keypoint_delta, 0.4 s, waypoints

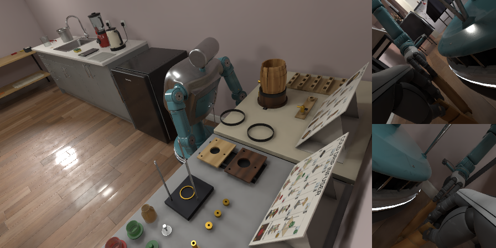R -5 1365 1219, 27 95 18, 63 -32 71, 2, tips 15 37 124, 24 54 125, 6 55 125. L 89 1364 1315, -17 94 -29, 66 33 68, 3, tips 16 -37 124, 24 -54 125, 7 -55 125. Base. Camera 1575, -13 60 79, 98 21 0

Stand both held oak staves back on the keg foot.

R498497496506498507500500500t509548467i491467479m497476484 L505497502492498494498500500t508452468i492531480m497526482 B500500500
